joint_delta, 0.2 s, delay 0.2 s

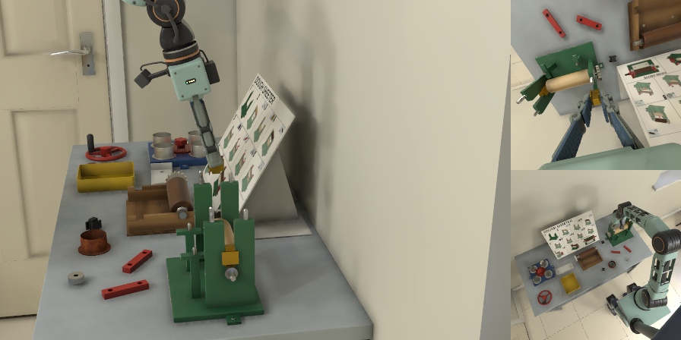R joints 20 29 13 94 -6 43 -6, 610 -92 230, 26 0 -97, 0 100 0, 20. Torso joints 404. Base. Camera 477 -1395 658, 15 93 -33, 99 -16 -1

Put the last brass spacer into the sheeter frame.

R498521496512498472501480
